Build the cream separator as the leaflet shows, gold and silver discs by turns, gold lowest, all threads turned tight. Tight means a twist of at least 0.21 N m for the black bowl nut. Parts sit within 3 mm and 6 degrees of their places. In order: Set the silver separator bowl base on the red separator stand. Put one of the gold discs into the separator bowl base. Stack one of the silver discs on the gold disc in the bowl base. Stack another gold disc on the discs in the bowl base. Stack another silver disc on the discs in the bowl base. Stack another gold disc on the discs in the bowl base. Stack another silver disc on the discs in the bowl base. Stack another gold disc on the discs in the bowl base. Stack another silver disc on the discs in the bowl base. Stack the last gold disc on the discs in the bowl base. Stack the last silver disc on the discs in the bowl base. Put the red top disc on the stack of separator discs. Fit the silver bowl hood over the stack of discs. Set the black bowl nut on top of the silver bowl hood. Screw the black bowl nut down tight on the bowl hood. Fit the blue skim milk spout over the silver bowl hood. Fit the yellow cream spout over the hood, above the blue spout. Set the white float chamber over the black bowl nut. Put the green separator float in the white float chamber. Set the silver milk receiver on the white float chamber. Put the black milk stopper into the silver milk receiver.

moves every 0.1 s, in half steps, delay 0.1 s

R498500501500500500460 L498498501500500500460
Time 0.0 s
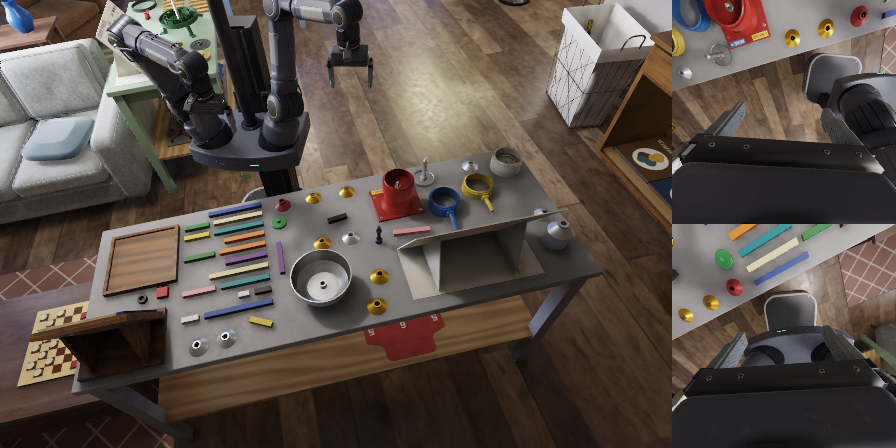C552 R383717518500600500401500514110e321654566 L495699541500600500401500514110e441654596

R507506500500496500460 L509506499500496500460
R520516498500488500460 L524520496500488500460
R538532495500480500500 L544540489500478500460
R553546492500472500500 L562554484500470500460
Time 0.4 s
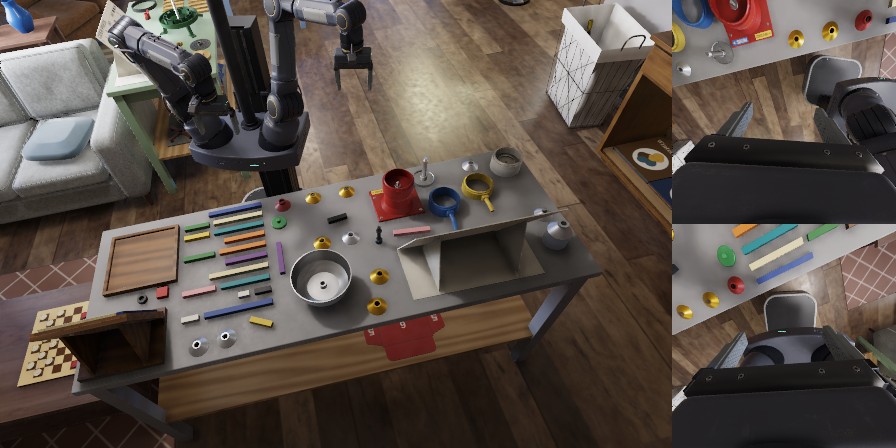C552 R386719518500600500400500509108e322654564 L499702541500600500400500509082e442654594

R565554491500466500460 L574564480500464500461
R572558491499462498460 L580568478499462498500
R569558491499462498464 L580568478499462498500
R569558491499462498500 L580568478499462498500
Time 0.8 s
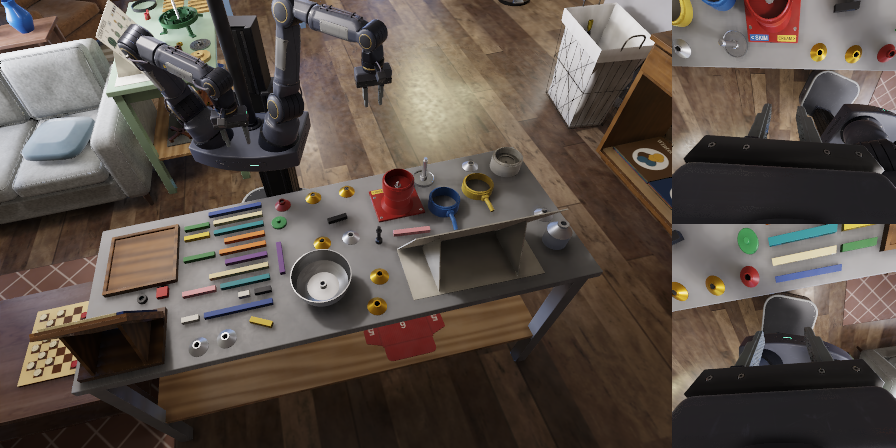C552 R400731515500600500401500484050e332657555 L515716536499600500401499483035e450653583

R569558491500462500500 L580568478499460498500
R570558492500462500500 L580568478499460498500
R569558491499462498500 L580568478499462498500
R569558491499462498500 L580568478500462500500
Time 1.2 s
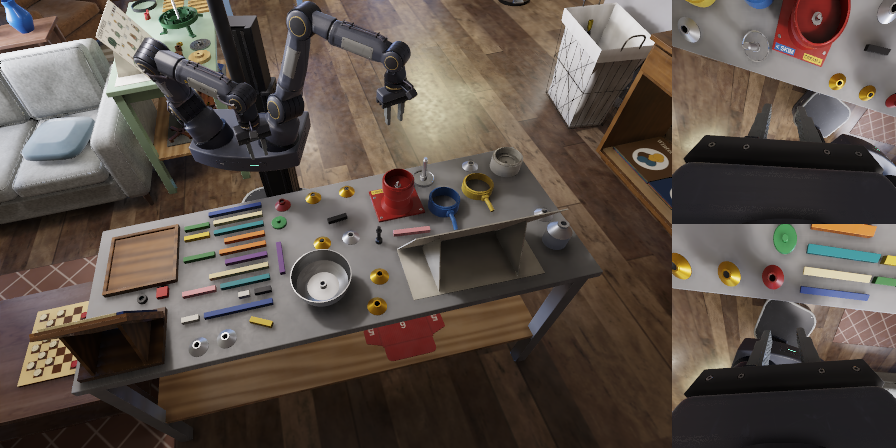C552 R415744513500600500410500457036e344663544 L532731531500600500411500455035e462656568

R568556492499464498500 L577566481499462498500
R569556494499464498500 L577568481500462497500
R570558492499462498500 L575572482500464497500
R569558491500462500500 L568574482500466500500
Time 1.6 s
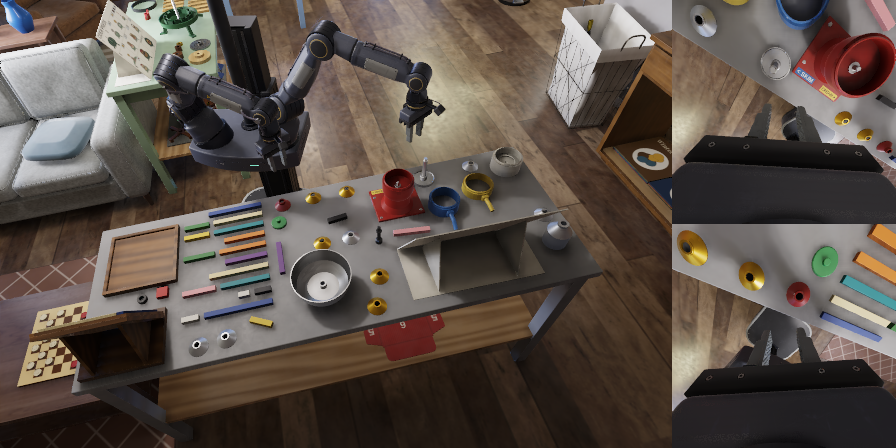C552 R430756511500600500425500434036e358672536 L549746526500600501426500432035e476665554

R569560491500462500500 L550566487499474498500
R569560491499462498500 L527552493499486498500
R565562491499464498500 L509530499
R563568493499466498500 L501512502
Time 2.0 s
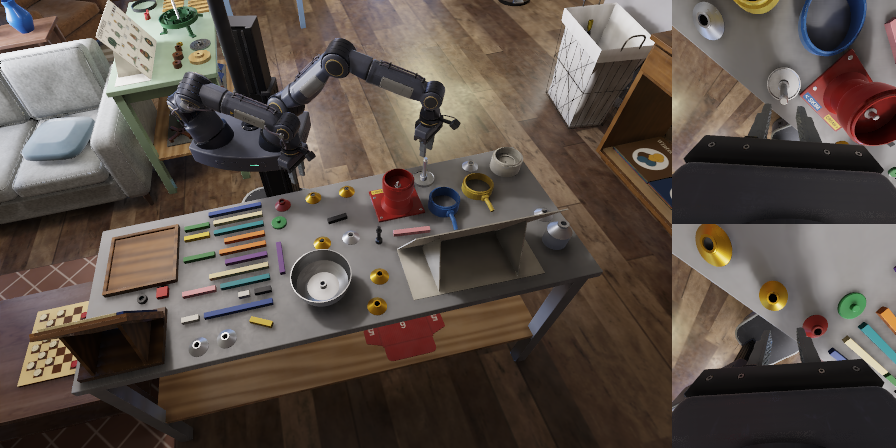C552 R445769508500600500446500416036e372686531 L558759523500600500438500422035e486676546

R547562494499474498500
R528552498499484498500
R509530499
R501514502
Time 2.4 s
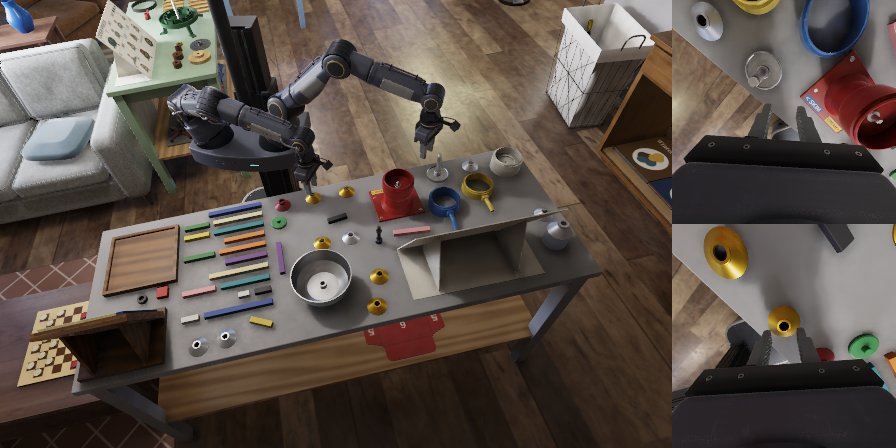C552 R454782506500600500461500408036e382698530 L558760523500600500438500422035e487677546

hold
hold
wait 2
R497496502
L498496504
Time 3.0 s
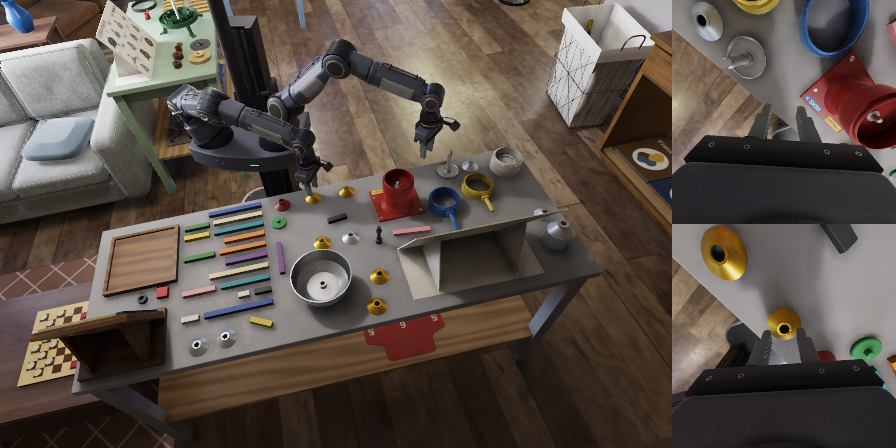C552 R454783506500600500460500408036e383699530 L558760523500600500438500422035e487677546

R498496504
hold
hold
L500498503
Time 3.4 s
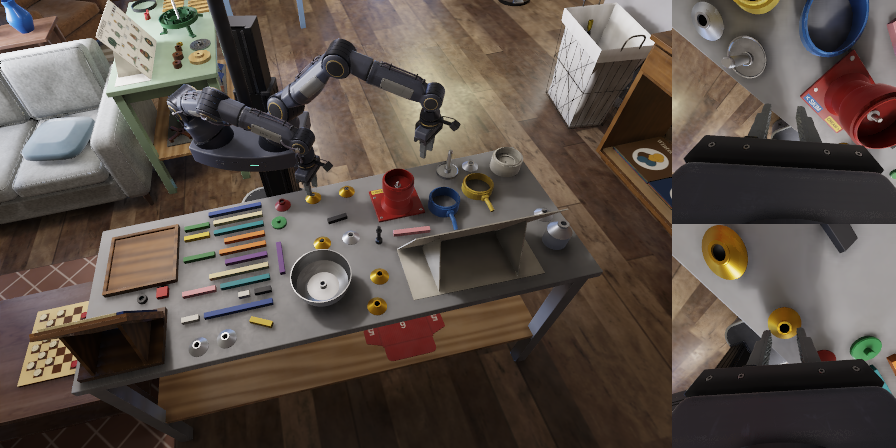C552 R454782507500600500460500408036e383699530 L558760523500600500438500422035e487677546

L510494508
L525492514
L544490521
L557488526
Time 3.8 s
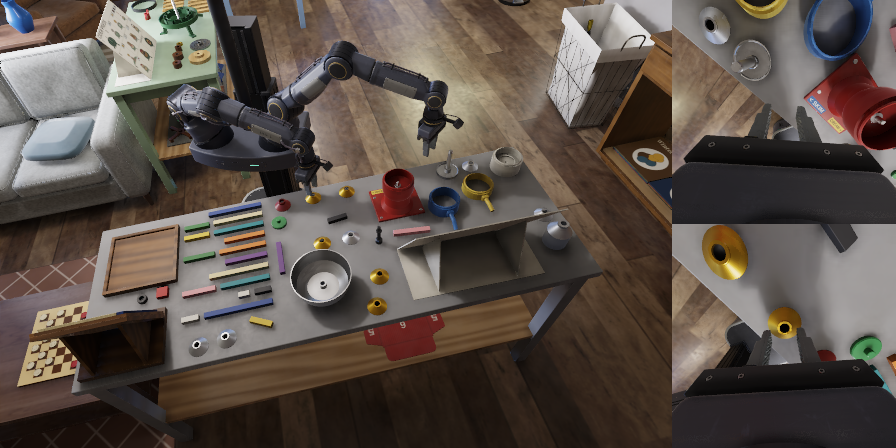C552 R454782507500600500460500408036e383699530 L562759525500600500438500422035e489678546

L564486529
L561486528
L548488523
L531492517
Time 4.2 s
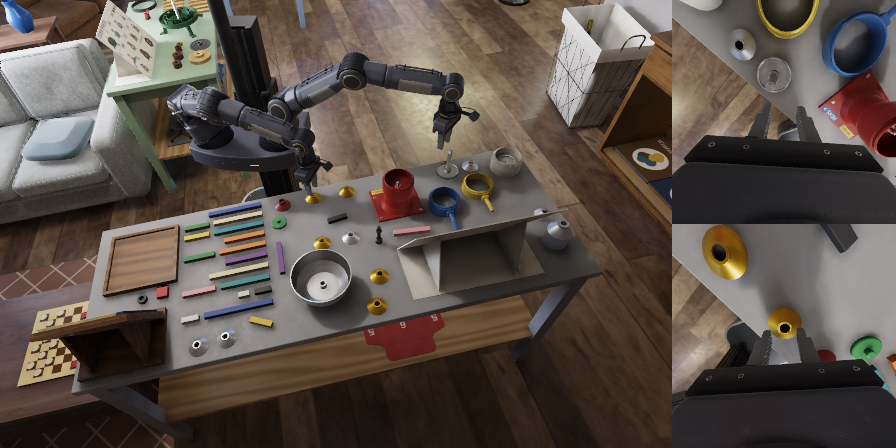C552 R454783507500600500460500408036e383699530 L576757530500600500438500422035e498689547

L514494510
hold
hold
hold
R497512502 L510514500
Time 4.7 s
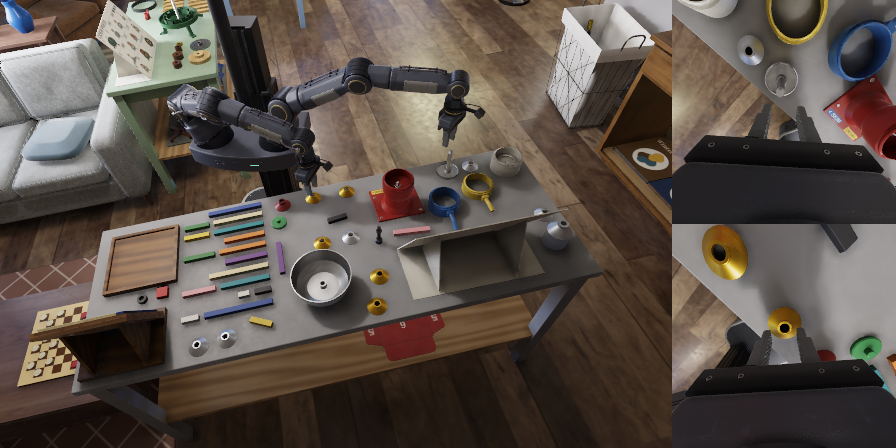C552 R454782507500600500460500408036e383699530 L579756532500600500438500422035e502694548

R497524502 L520534501
R498530501 L517560503500498500500
R498524501e504520492 L507570503
R497514502 L498564501
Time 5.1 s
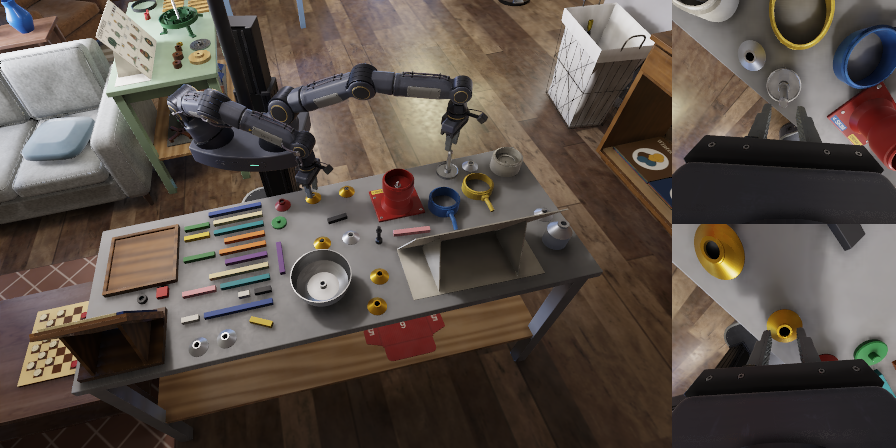C552 R454787507500600500460500408036e383701529 L582763531500600500438500421035e505700548

L497546500
L498526501
hold
hold
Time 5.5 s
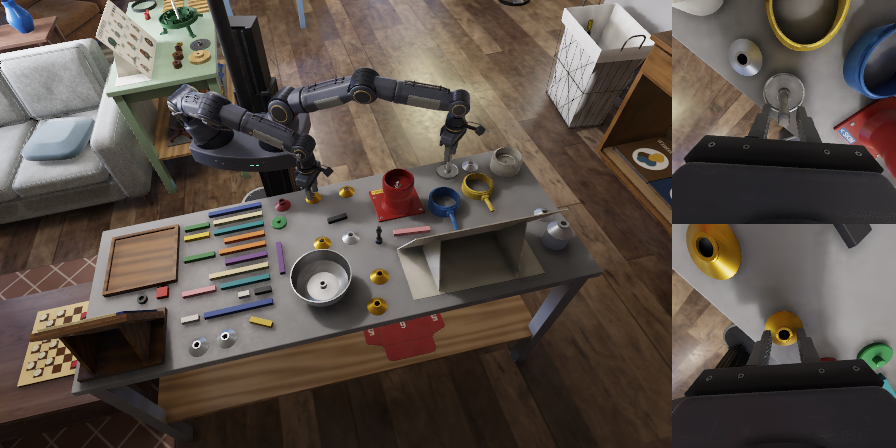C552 R454789507500600500460500408036e383702528 L582774531500600500438500421035e506703547

R498498501500500500464 L497496502500500500464
hold
hold
hold
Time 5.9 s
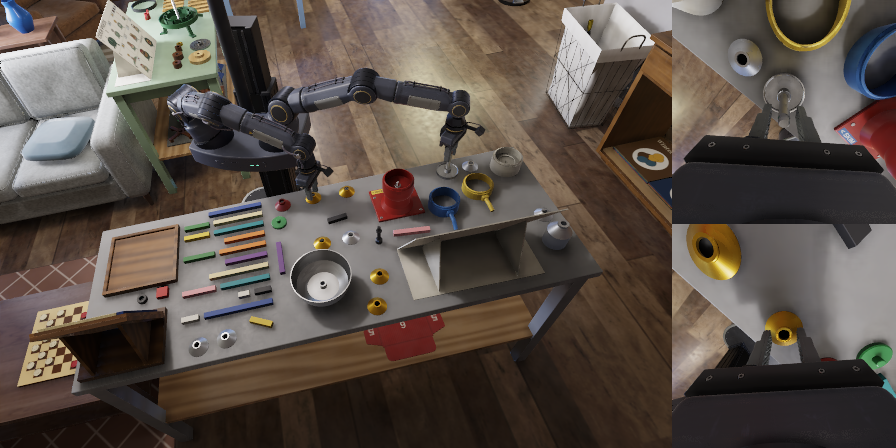C552 R454789507500600500460500408035e383702528 L582774531500600500438500421027e506703547

hold
hold
L498494504
L497480502
L494458499
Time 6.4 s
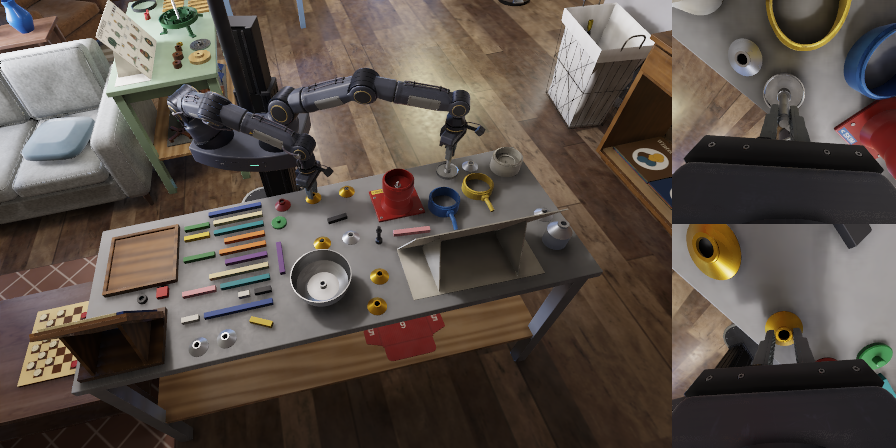C552 R454789507500600500460500408026e383702528 L582774531500600500438500421015e506703547

L484434491
L471416483
L456410472
L446416464
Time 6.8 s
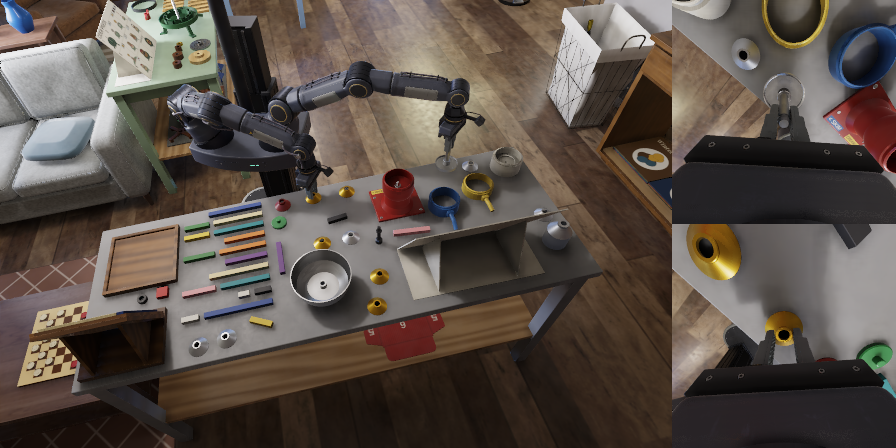C552 R454789507500600500460500408026e383702528 L578760528500600500438500421015e503696547

L440422459
L436428457
L432432452
L429440450
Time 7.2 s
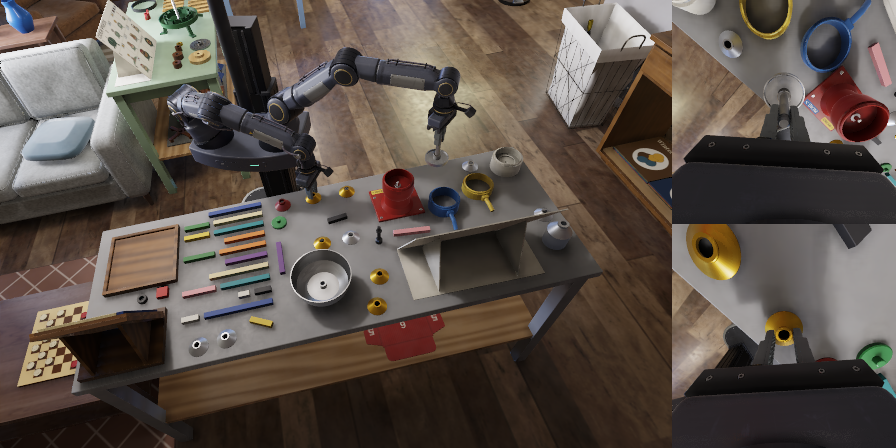C552 R454789507500600500460500408026e383702528 L566744519500600500438500421015e492683544

L425452448
L420458444
L417472441
L416484439
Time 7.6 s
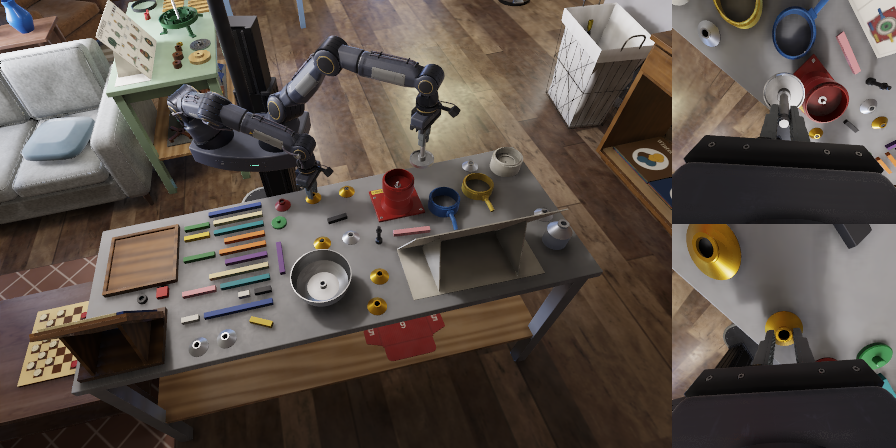C552 R454789507500600500460500408026e383702528 L550735508500600500438501421015e481673544

L418496442498500501500
L425502448
L445508463
L467512477
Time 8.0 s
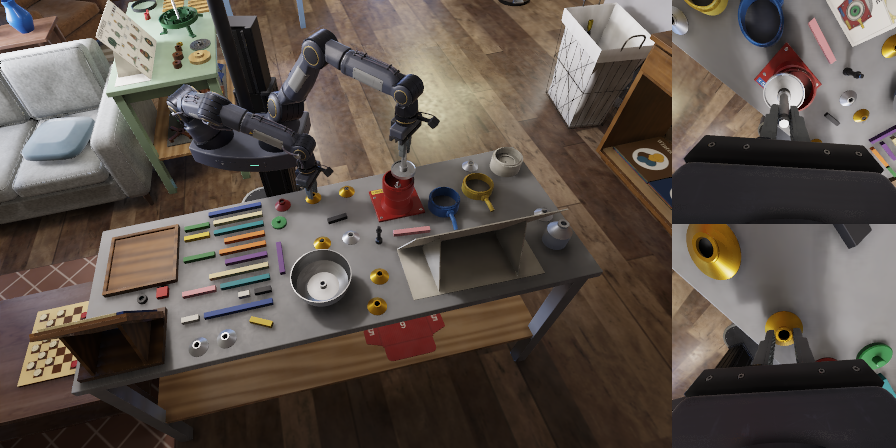C552 R454789507500600500460500408026e383702528 L534735496500600500438500421015e473667545

L484508491
hold
hold
L500512503
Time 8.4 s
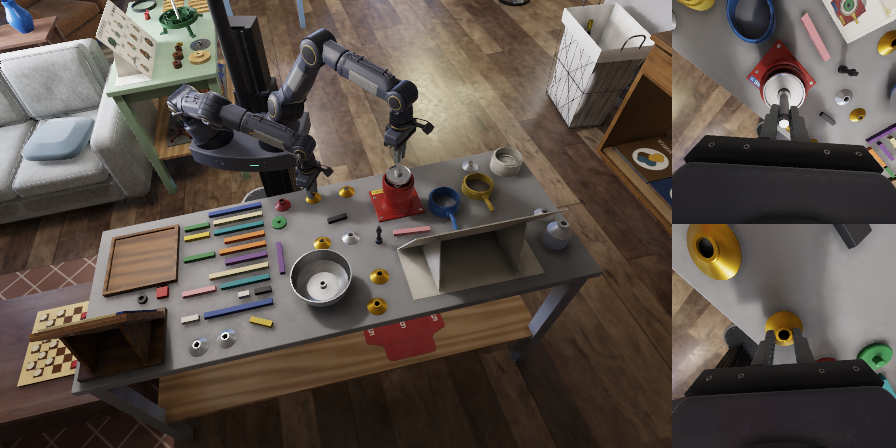C552 R454789507500600500460500408026e383702529 L531737493500600500438500421015e472666544

L500528503
L498534501
L498530501
L498524504
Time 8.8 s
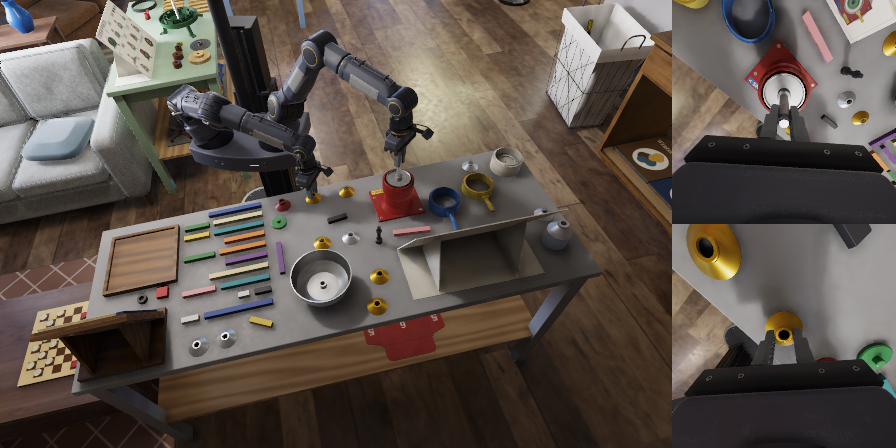C552 R454789507500600500460500408026e383702528 L531743493500600500438500421015e473667544

L498518504
L497516502
L497514502
L498506501
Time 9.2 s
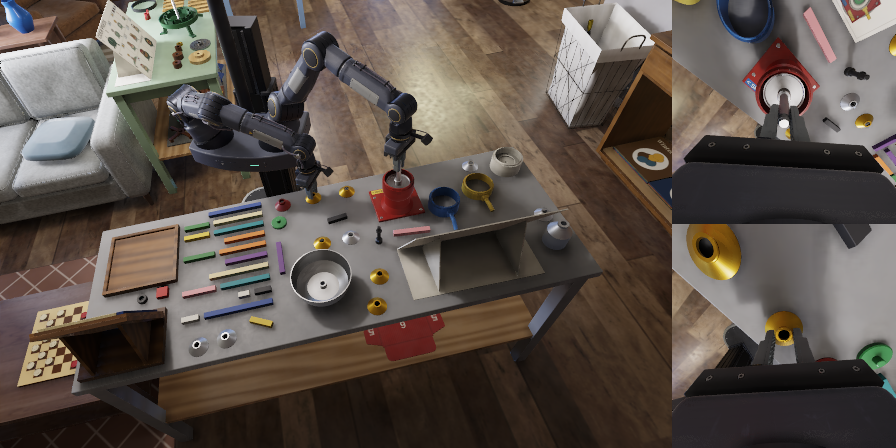C552 R454789507500600500460500408026e383702528 L531748493500600500438500421015e473668543

L500500503
hold
hold
L498500501499500498521
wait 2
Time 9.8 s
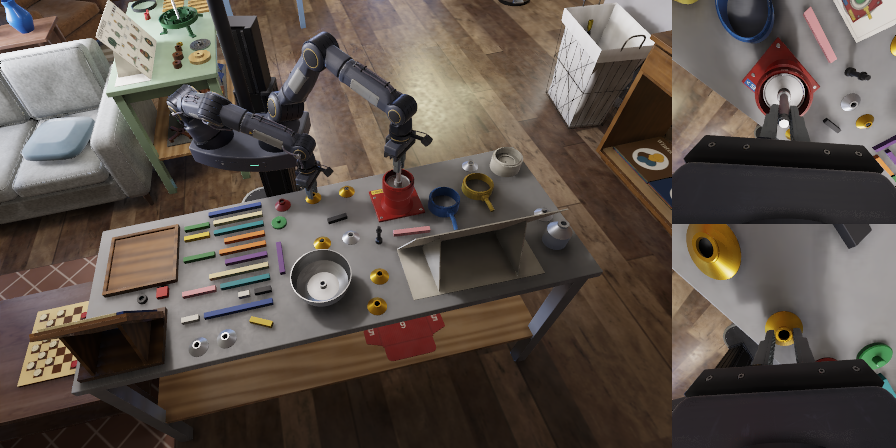C552 R454789507500600500460500408026e383702529 L531748493500600500438500421015e473668543

hold
hold
L498496504
R497488502 L497486502
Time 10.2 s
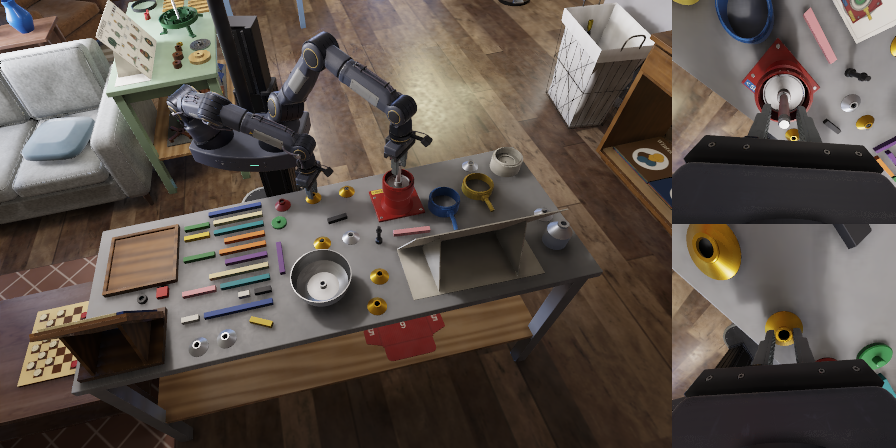C552 R454789507500600500460500408026e383702529 L531748493500600500438500421036e473668543

R497472502 L497468502
R489448498 L490444492
R474430494500504500500 L477424477
R455420488500508500500 L461424459
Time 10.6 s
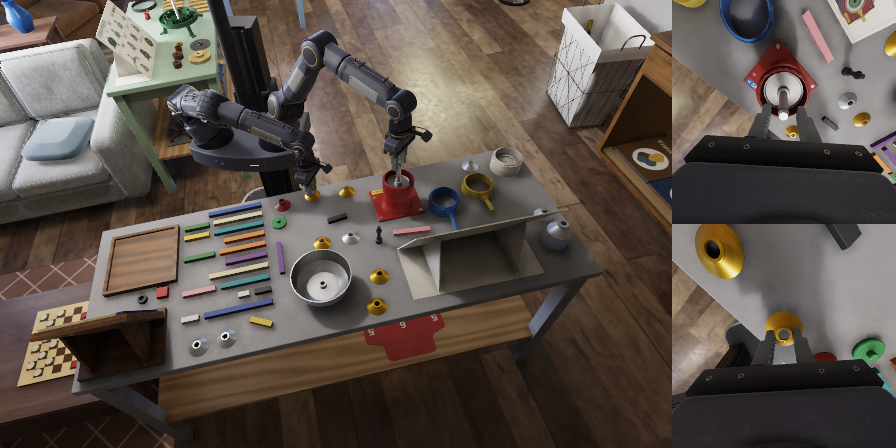C552 R453783506500600500460500408026e382699529 L531742493500600499438500421036e472667544

R439418482501510502500 L446436440
R428426477501510502500 L439468430
R423432473500510500500 L432498423
R420436473500512500500 L432520423
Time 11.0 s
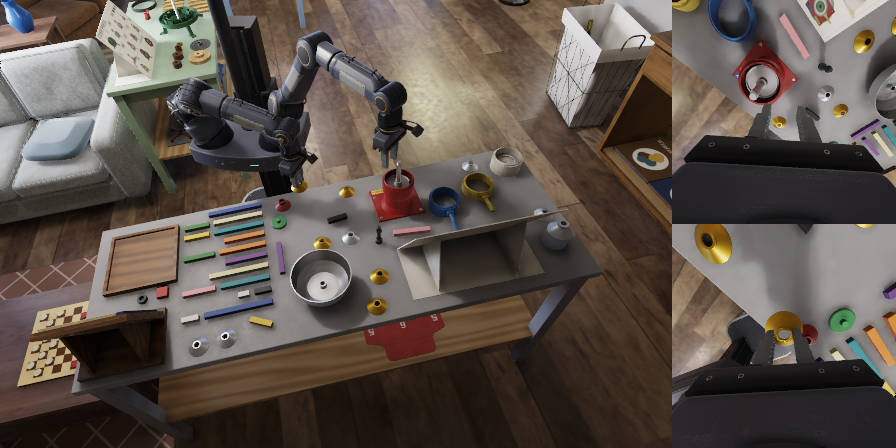C552 R442767502500600500455500411026e370687529 L521730481501600499438500421036e469666541

R420438476500512500500 L435530428
R420436476498512501500 L445532438
R420438476501512502500 L460524457
R420436476501514502500e436472506 L476514476
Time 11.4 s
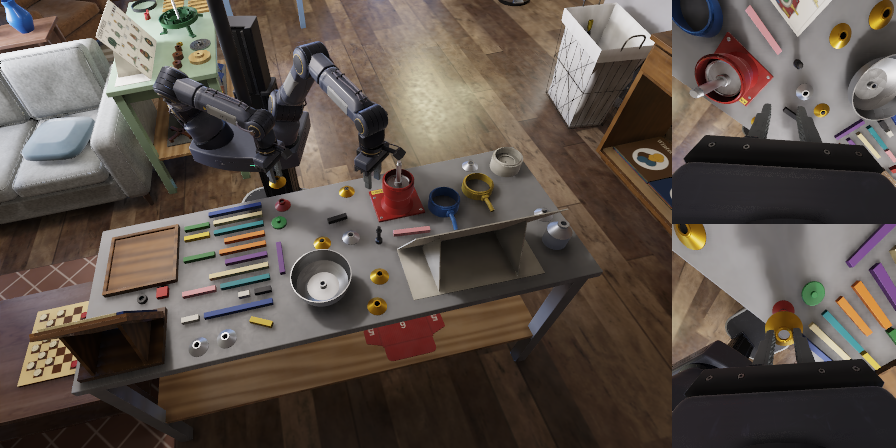C552 R425754497501600500447500415026e355677530 L507736465501600500438500421036e466669533

R421438474500512500500 L489504491
R421436474500512500500
R418436474500512500500 L500498503
R421438474498512501500
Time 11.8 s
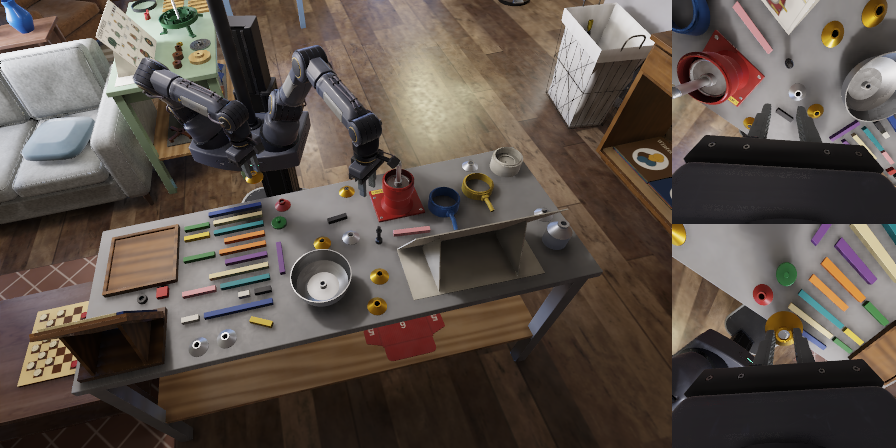C552 R408741491501600500439500420026e342671533 L504738462500600500438500421036e466670530

R425444477501512502500
R437450480501510502500
R453462484500506500500
R471478493498504501500
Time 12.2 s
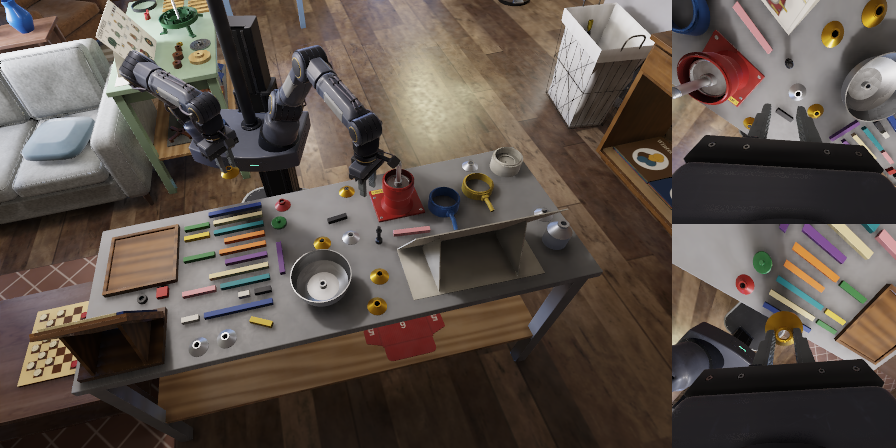C552 R393729486500600500433500426026e333667536 L504738462500600499438500421036e466670530

R487490499
hold
hold
hold
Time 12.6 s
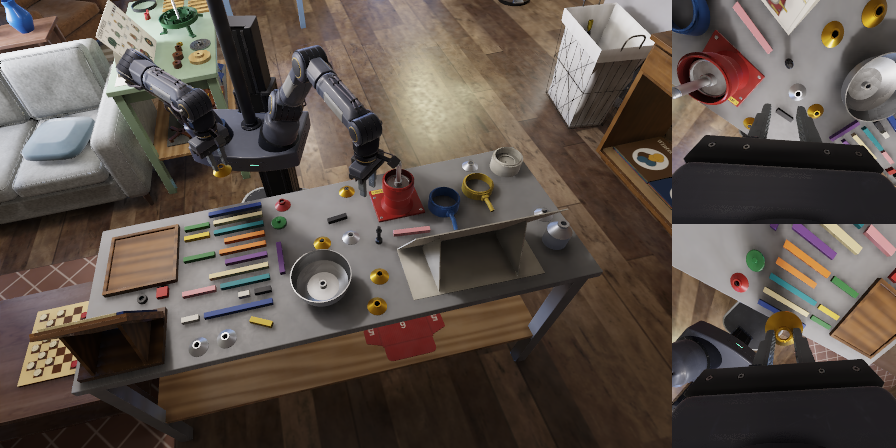C552 R389726484500600500432500427026e331667538 L504738462500600499438500421036e466670530

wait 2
B500505502
B500514507
B500524512
B501533516
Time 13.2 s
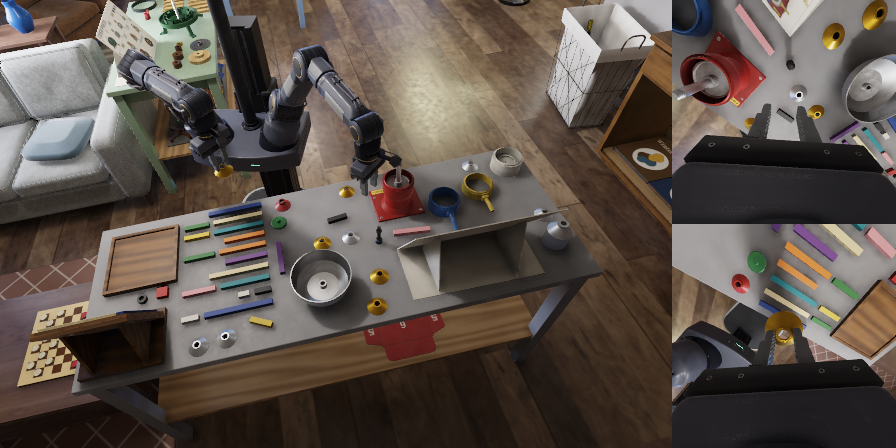C552 R392726484500600500432500427026e334667537 L507737463501600499439500421036e469670531

B501542520
B500550524
B500556527
B500562530
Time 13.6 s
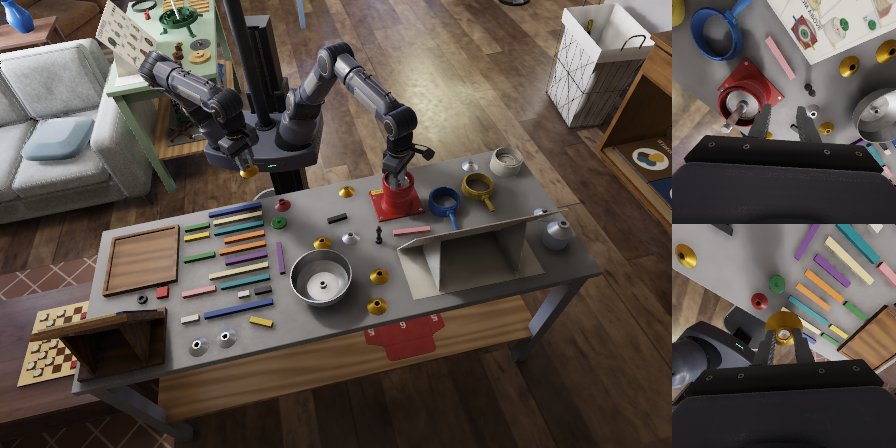C552 R415726482500600500436500423026e354667531 L532738467501600500444500417036e489670533

B500566532
B499570534
B499570534
B499570535
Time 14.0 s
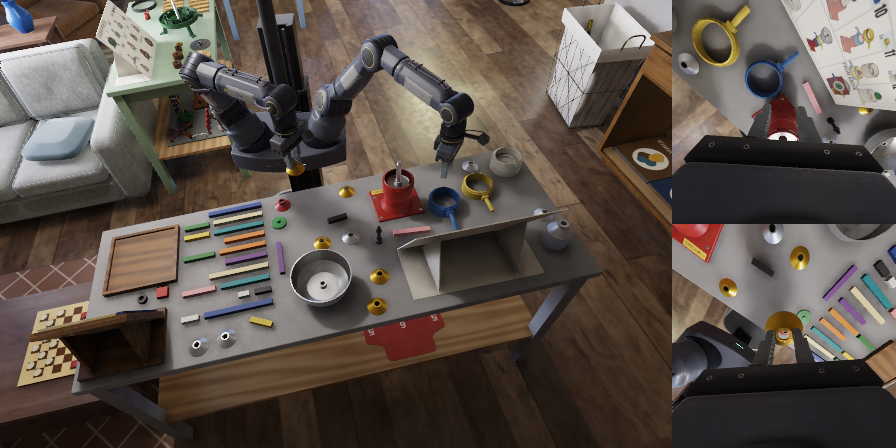C552 R454726482500600500444500417026e388667526 L571738478500600500452500412036e522670540

B500568534
B500566533
B500561530
B500556527
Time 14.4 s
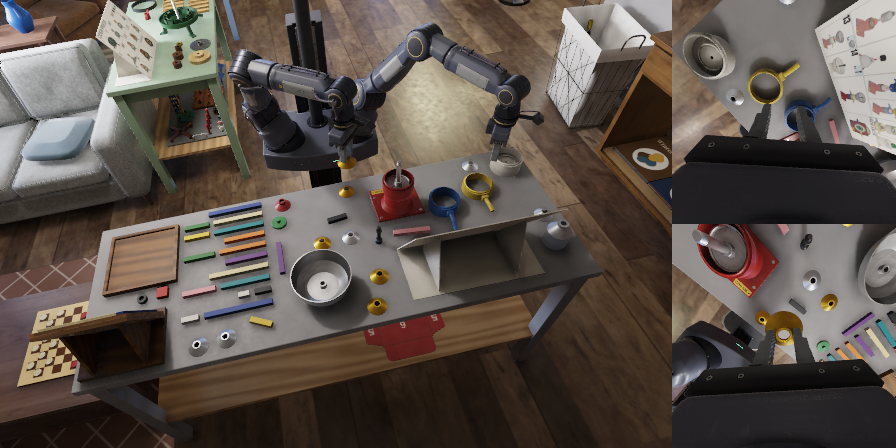C552 R494726486499600500453499412026e424667523 L611738494500600500461500408036e556670551

R494498502 B500550524
B500542520
B501533516
B501522511
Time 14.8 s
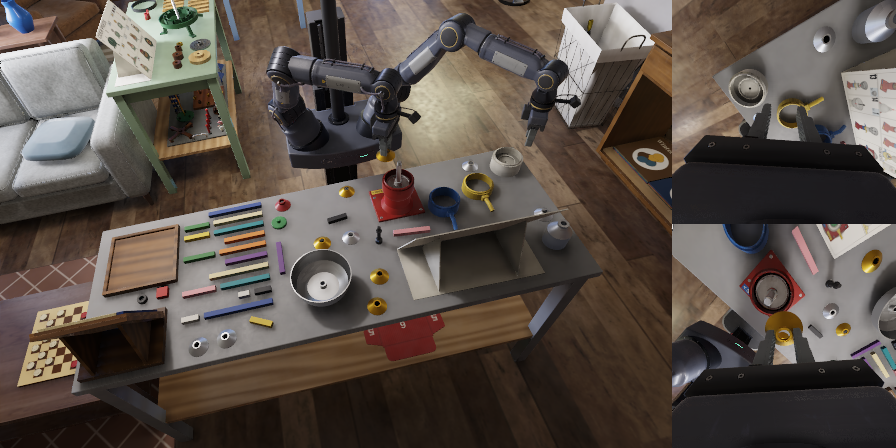C552 R523726492500600500459499409026e450667523 L639738508500600500468500405036e580670560

B500513507
hold
hold
hold
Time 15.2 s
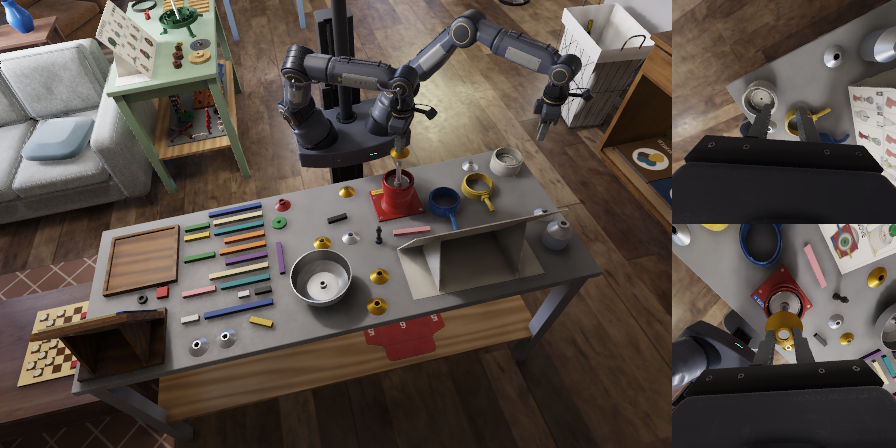C552 R531726494500600500461500408026e458667523 L647738513500600500470500405036e587670564

hold
hold
hold
hold
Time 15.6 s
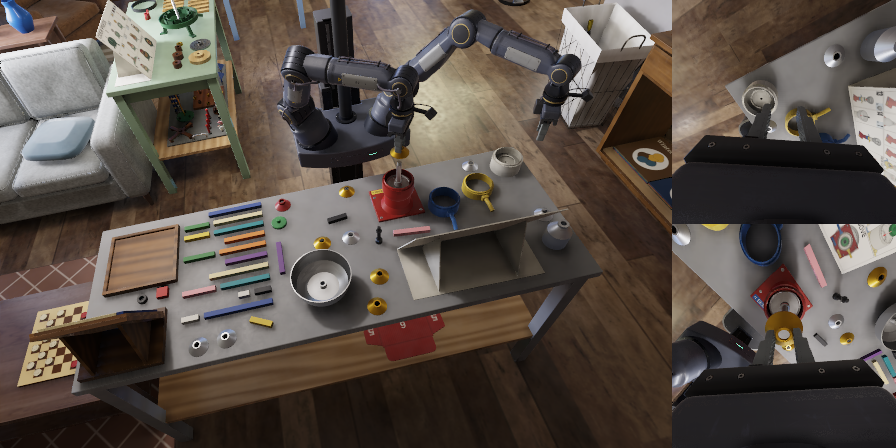C552 R531726494500600500461500408026e458667523 L647738513500600500470500405036e587670564

R497512500 L499510488499506498500
R498524497 L503524473498512497500
R498530497502502499500 L508544453495520493500
R497526500 L512554440494526492500
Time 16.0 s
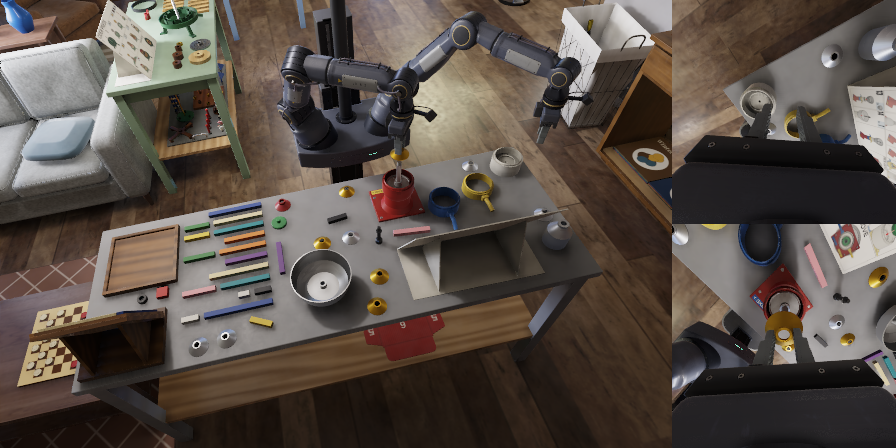C552 R531728493500600500461500408026e459667523 L648740510501600499466499406036e588671562

R496516501 L512564430494532492500
R497506502 L513566428493534490500
L513566428493532490500
L513566428493532490500
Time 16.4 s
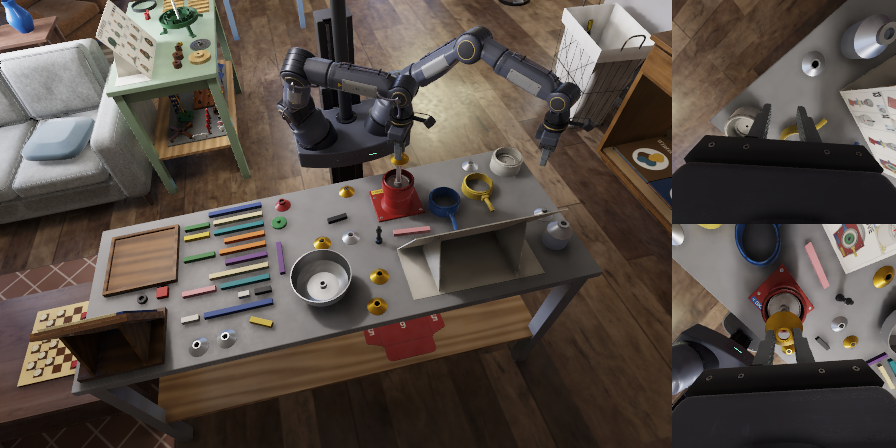C552 R531732493500600500460500408026e458668522 L651754496506600494446498416036e592680553

L512568426493532490500
L512568430493530490500
L511570436493528490500
L509566447494524492500
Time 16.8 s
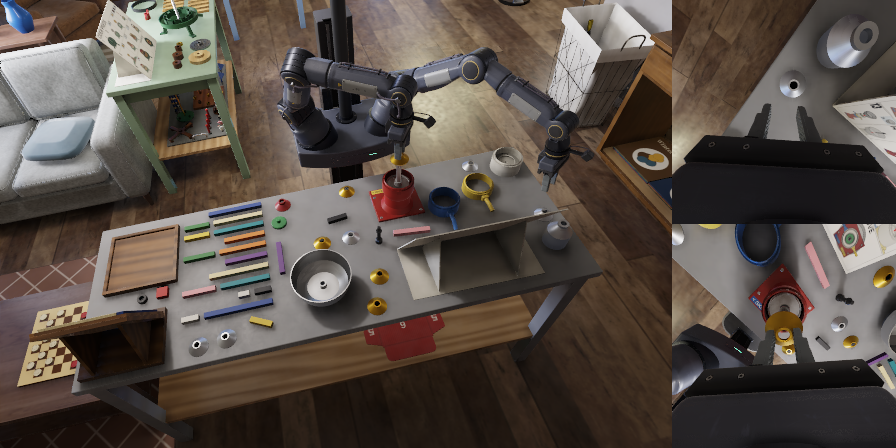C552 R531732493500600500460500408026e458668522 L653769480510599488428499431036e596692544

L504552468497516495500
L501540487498508497500
L499518498
hold
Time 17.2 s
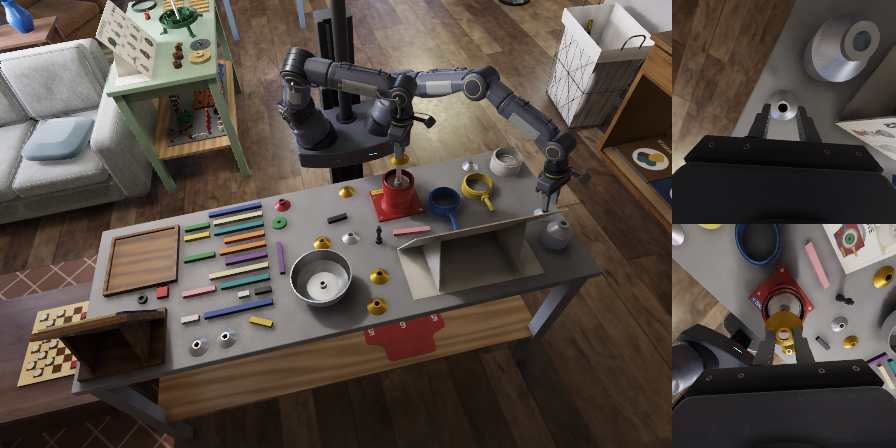C552 R531732493500600500460500408026e458668522 L655781472513598484420500440036e598702539

hold
L498496501
hold
R498508501 L498504501
R497526500 L500518500
